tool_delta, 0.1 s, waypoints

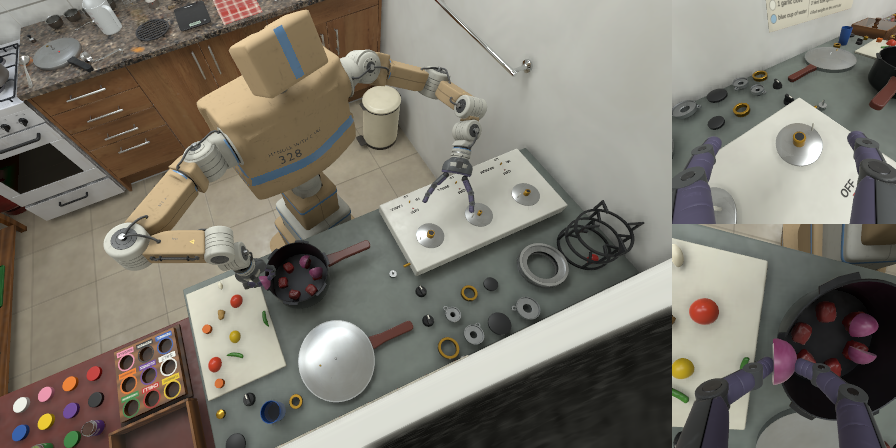R -318 1036 350, 8 100 5, 85 -10 52, 18, tips 0 -17 146, 0 17 146. L 285 986 577, -25 53 -81, -96 0 30, 126, tips 0 75 146, 0 -74 147. Base. Camera 1970, -7 88 46, 100 8 0

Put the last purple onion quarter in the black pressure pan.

R451581514508500492485t500508497i500488495 L500500499500500500500i500500500 B500500500
